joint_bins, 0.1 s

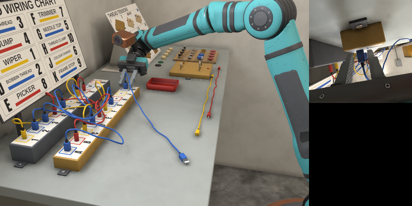R joints 25 24 88 52 101 -123, 786 -148 52, -4 87 -49, -100 -5 0, 28. Base. Camera 358 843 455, 28 -87 -41, -95 -31 0

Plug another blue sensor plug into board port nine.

129 126 131 130 122 131 65 128 128 128
